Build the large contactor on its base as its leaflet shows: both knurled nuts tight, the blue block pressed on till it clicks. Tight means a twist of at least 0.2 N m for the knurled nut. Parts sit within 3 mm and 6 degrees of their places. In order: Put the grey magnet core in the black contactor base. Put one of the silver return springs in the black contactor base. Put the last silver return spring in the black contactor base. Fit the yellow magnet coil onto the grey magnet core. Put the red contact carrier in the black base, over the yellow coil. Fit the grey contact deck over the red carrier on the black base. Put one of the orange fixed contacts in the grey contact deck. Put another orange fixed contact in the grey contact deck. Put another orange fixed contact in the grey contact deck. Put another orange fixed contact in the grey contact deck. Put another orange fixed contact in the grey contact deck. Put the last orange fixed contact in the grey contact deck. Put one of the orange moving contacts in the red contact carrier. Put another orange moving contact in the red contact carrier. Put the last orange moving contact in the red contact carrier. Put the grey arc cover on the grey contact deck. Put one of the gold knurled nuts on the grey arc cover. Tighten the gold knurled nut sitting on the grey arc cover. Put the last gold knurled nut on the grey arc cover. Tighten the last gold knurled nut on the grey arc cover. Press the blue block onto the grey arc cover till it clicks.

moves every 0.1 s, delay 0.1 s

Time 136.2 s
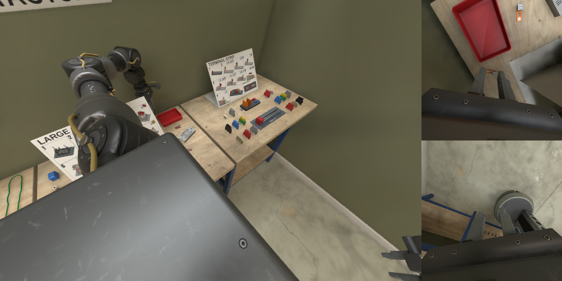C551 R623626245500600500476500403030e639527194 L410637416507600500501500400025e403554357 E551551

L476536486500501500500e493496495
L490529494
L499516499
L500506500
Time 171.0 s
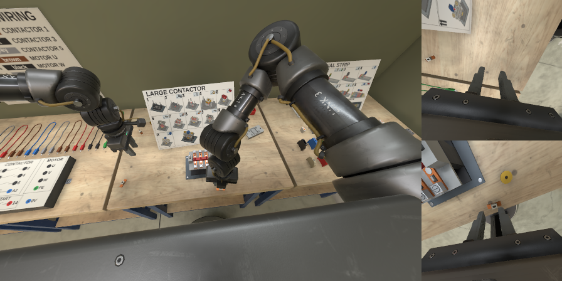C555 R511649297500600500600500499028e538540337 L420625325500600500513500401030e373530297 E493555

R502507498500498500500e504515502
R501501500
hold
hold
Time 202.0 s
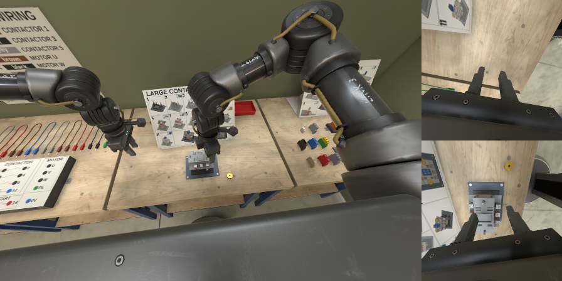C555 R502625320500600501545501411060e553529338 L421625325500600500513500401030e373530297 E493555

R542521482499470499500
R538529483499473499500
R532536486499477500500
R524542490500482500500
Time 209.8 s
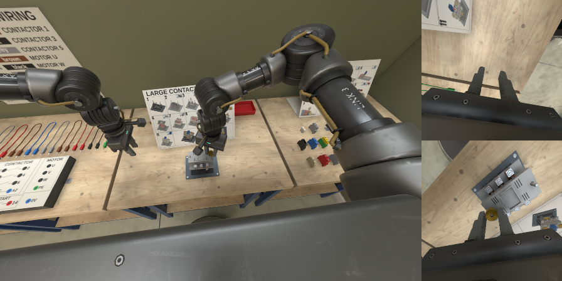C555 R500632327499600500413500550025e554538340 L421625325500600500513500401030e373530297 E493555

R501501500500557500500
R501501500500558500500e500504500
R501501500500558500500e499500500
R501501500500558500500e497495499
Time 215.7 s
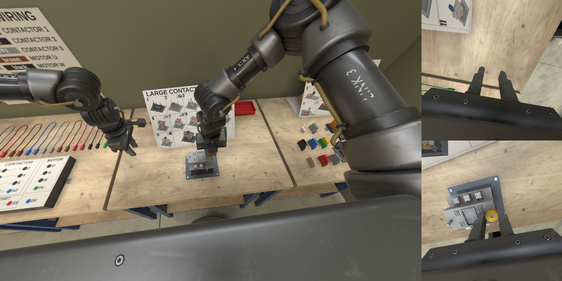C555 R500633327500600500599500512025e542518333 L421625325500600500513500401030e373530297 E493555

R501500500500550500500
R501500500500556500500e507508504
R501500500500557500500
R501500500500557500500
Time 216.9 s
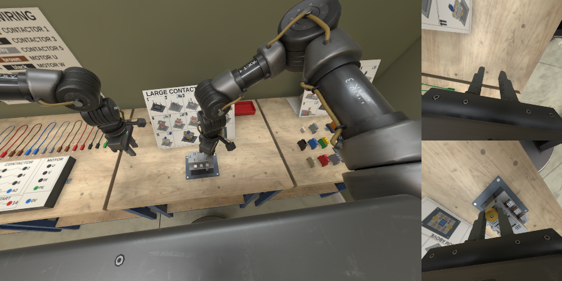C555 R500633327500600500449500414025e550528337 L421625325500600500513500401030e373530297 E493555

R501500500500557500500
R501500500500558500500e505507502
R501500500500557500500
R501500500500557500500
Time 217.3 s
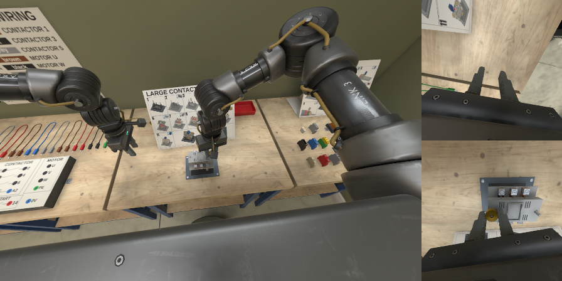C555 R500633327500600500401500487025e552532339 L421625325500600500513500401030e373530297 E493555

R501500500500557499500
R501500500500556499500
R501500500500557500500e502506501
R501500500500557500500
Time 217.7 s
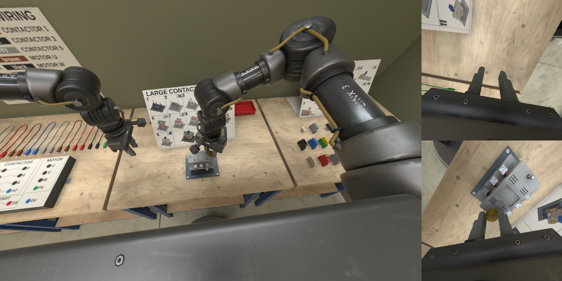C555 R500633327500600500422500562025e553536339 L421625325500600500513500401030e373530297 E493555

R501500500500557499500
R501500500500557499500e501507501
R501500500500556500500e498496499
R501500500500557500500
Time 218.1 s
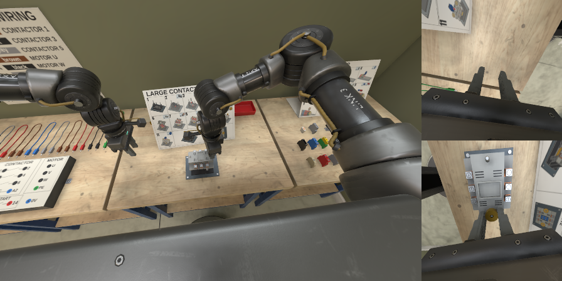C555 R500633327500600500491500600025e554538340 L421625325500600500513500401030e373530297 E493555

R501500500500556500500e501501500
R501500500500557500500
R501500500500545500500
R501500500500524500500
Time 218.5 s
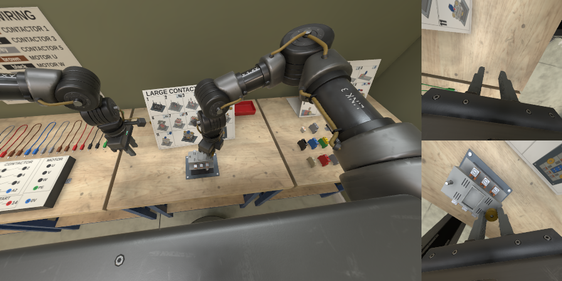C555 R500633327500600500557500582025e554538340 L421625325500600500513500401030e373530297 E493555

hold
hold
hold
R501500500500500500510
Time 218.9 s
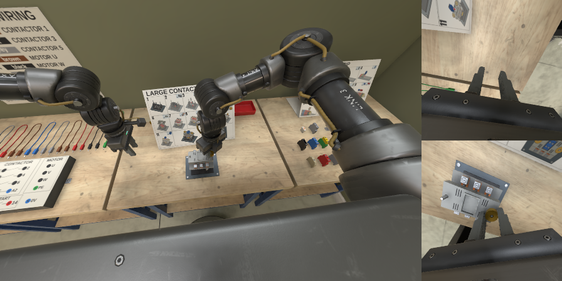C555 R500633327500600500574500568025e555540340 L421624325500600500513500401030e373530297 E493555

hold
hold
hold
R500499499500487500500
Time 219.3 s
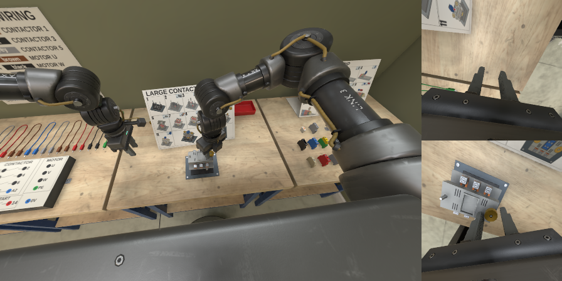C555 R501633327500600500574500568035e554540340 L420624325500600500513500401030e373530297 E493555

R500499499500466500500
R500500500500450500500e497491499
R500500500500444500500
R500500500500444500500
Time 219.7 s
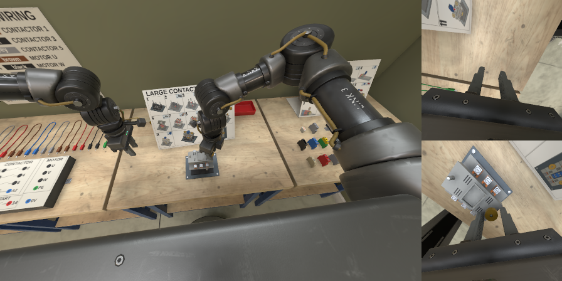C555 R501633327500600500523500597035e554537340 L421625325500600500513500401030e373530297 E493555

R499500499500443500500e495490498
R500500500500443500500
R500499500500444500500
R500499500500444500500
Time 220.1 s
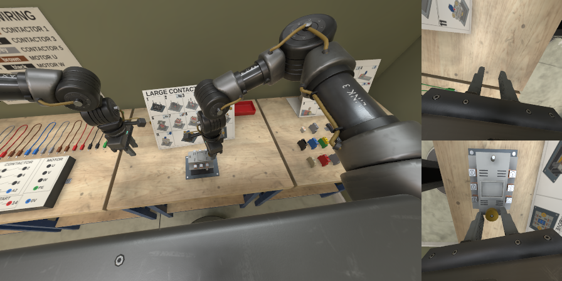C555 R501633327500600500453500588035e552534339 L421625325500600500513500401030e373530297 E493555

R500500500500444500500e496490498
R500500499500443500500
R500500500500443500500
R500500500500444500500e494491497
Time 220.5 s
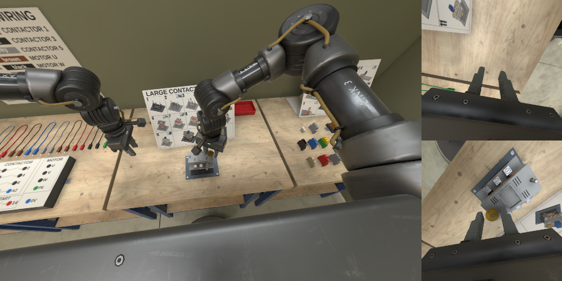C555 R500633327500600500402500518035e550530338 L421625325500600500513500401030e373530297 E493555

R501500500500444500500
R500499500500443500500
R500500499500443500500
R500500500500444500500e495490497
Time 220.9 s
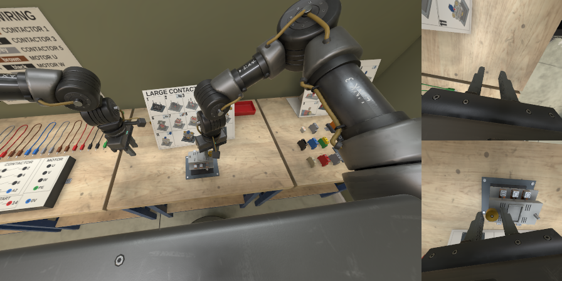C555 R500633327500600500419500441035e548526337 L420625325500600500513500401030e373530297 E493555

R500500500500444500500
R500499500500444500500
R500500500500444500500e494490496
R500500500500443500500
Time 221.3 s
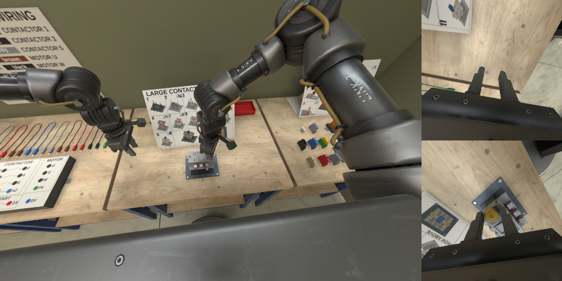C555 R500633327500600500476500403035e547524336 L421625325500600500513500401030e373530297 E493555

R501500500500443500500
R501499500499443500500e495490496
R500499500499443500500e499497499
R500500500500443500500
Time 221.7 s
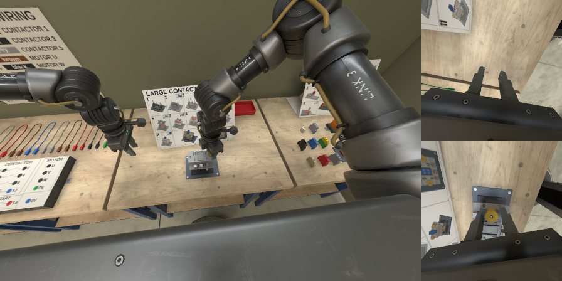C555 R501633327500600500553500416035e544520334 L421625325500600500513500401030e373530297 E493555

R500500500500444500500
R500500500500455500500
R500500500500477500500
hold
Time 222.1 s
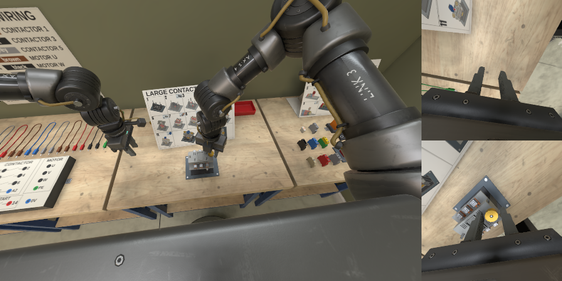C555 R501633327500600500595500470035e543518333 L421625325500600500513500401030e373530297 E493555

hold
R500500500500500500480
hold
hold
hold
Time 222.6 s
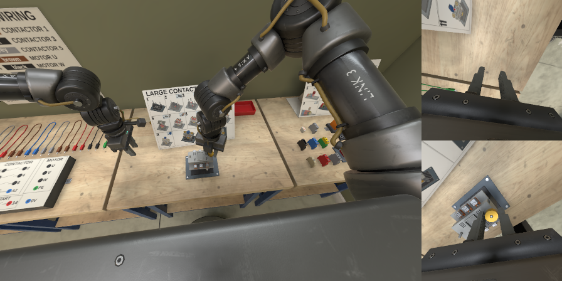C555 R500633327500600500596500471025e543518333 L420625325500600500513500401030e373530297 E493555

R501499499500504500500
R501499499500522500500
R501499499500543500500
R501499499500554500500
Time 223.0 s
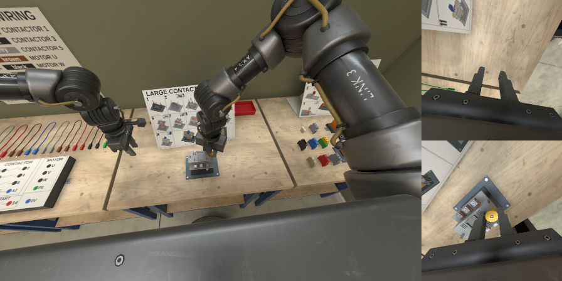C555 R501633327500600500591500460025e543519334 L421625325500600500513500401030e373530297 E493555

R501499499500556500500
R501499499500557500500
R501499499500557500500e505508503
R500499500500557500500
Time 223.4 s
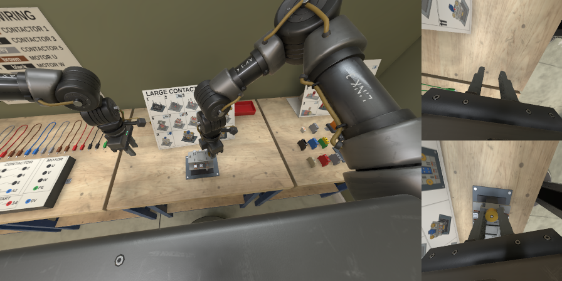C555 R501633326500600500526500403025e547524336 L421625325500600500513500401030e373530297 E493555

R500499500500556500500
R500499500500557500500
R501499500500557500500e504507502
R501499500500556500500
